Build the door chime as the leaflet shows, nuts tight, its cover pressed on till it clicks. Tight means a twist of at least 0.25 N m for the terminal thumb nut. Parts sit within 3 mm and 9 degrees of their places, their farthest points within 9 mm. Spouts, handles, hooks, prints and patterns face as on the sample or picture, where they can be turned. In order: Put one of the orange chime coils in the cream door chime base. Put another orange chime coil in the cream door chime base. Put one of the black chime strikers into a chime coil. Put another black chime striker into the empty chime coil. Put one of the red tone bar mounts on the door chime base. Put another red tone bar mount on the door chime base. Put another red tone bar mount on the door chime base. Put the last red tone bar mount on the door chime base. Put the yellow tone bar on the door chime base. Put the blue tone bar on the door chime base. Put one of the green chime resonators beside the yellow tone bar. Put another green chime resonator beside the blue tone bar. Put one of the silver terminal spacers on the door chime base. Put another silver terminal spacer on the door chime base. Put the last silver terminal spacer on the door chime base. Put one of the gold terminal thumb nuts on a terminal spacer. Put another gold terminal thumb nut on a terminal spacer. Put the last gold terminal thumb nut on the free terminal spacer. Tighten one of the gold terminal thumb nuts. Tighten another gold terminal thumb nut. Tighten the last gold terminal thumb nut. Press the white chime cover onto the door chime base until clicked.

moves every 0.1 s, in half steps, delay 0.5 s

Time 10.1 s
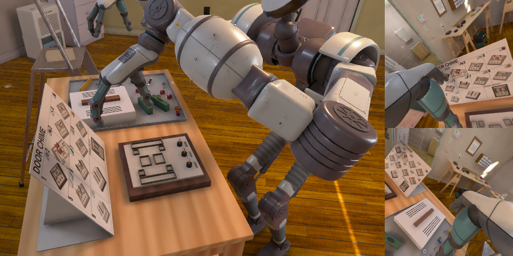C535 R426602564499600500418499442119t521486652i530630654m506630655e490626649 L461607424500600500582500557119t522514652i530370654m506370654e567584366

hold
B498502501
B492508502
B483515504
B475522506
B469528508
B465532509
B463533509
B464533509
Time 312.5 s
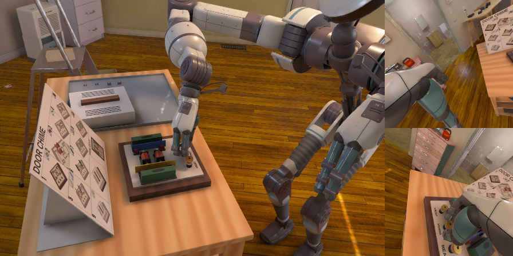C535 R501663457499600502468501405026t521535653i534582654m509582654e493589594 L580607370500600500573500569119t522514652i530370654m506370654e701592351

R498500500500428496500
R502502498500424496500
R502502496502416498500m500504501e477518429
R502502496502402498500
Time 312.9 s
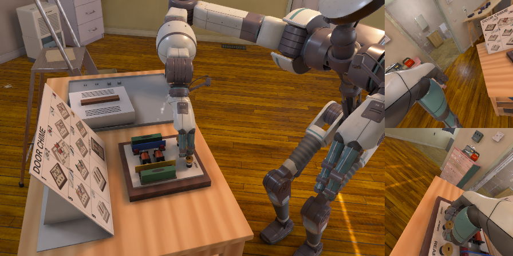C535 R500663458498600500513501401026t521535653i534582654m509582654e493589595 L580606370500600500573500569119t522514652i530370654m506370654e701592351

R504502497502390498500m501506502e473508388
R502504496502386498500m500501500
R499500496502398500500e484500387
R500500498504438500500
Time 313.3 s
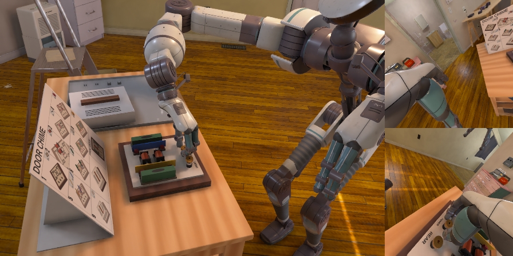C535 R499663458499600499559500420024t521535653i534582654m509577653e490594588 L580606371500600500573500569119t522514652i530370654m506370654e701592351

R500498500504478500500m500499500
hold
R500500502
hold
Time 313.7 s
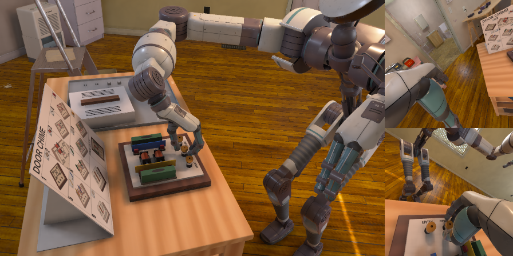C535 R500663457500600498598500482027t521535653i534582654m509583655e485597568 L580607370500600500573500569119t522514652i530370654m506370654e702592351

hold
hold
R500500500
hold
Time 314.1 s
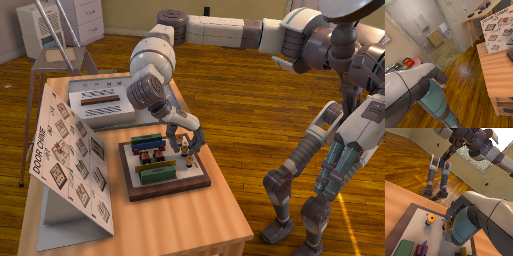C535 R500663457500600499600500509026t521535653i534582654m509582654e485597559 L580606370500600500573500569119t522514652i530370654m506370654e701592351

hold
Ri500501500
Rt501503500i500498500m500496500
Rt501504500i500497500m500495500
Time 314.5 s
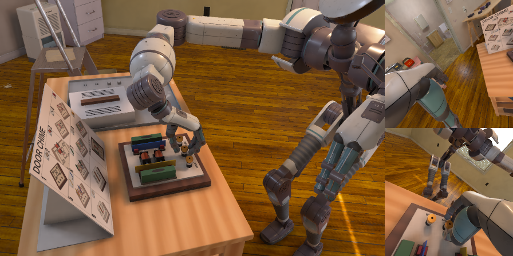C535 R500663457500600500600500509026t521535653i534582654m509582654e484596559 L580607370500600500573500569119t522514652i530370654m506370654e701592351

Rm500495500
Rt500504500i500497500m500496500
Ri500497500
Rt500498500i500497500m500499500
Rt500501499i500501500m500499499
Rt501515496i499495499m500492497
